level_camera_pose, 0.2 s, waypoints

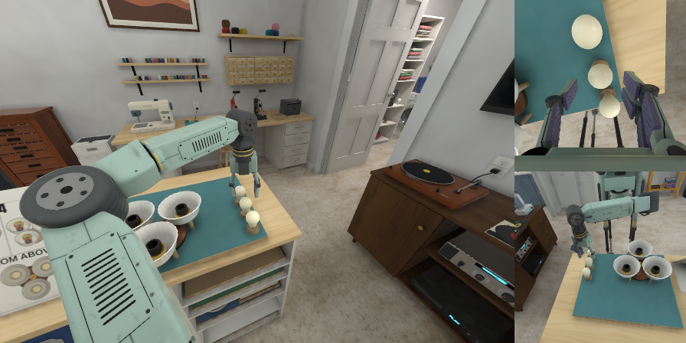R -44 388 478, 0 100 0, 100 0 10, 66. Base. Camera 528, 0 54 84, 100 0 0
R489597369500600500600500510066 B500500500

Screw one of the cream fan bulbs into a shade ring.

R489605369500600500600500509066 B500499500
